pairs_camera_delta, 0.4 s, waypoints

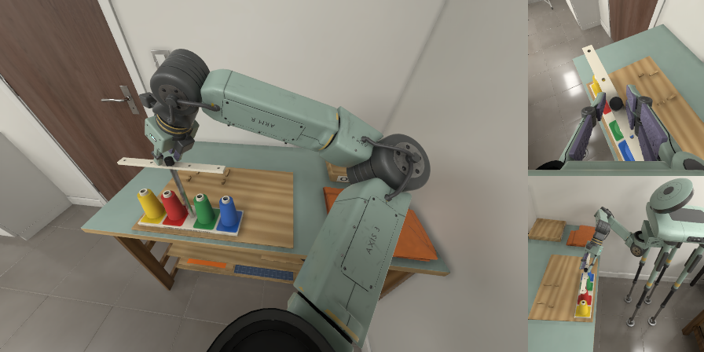R -251 -53 456, -53 35 77, 57 -53 63, 33. Base. Camera 1310, 0 -77 -64

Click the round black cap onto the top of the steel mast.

position x=+1 y=-1 z=-2 rotation rx=-0.1 ry=+0.0 rz=+0.0 grip=+9 | base forward=+0 left=+0 turn_left=+0.0
